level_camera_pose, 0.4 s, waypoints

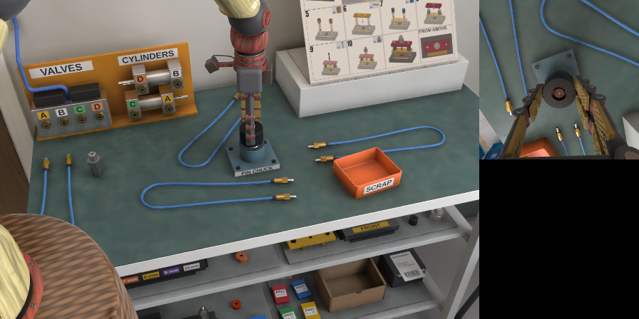R 2 708 962, -1 100 0, 4 0 100, 52. Camera 1651, -2 64 77, 100 3 0
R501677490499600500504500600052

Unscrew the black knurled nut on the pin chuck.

R501677491500600500424500565043
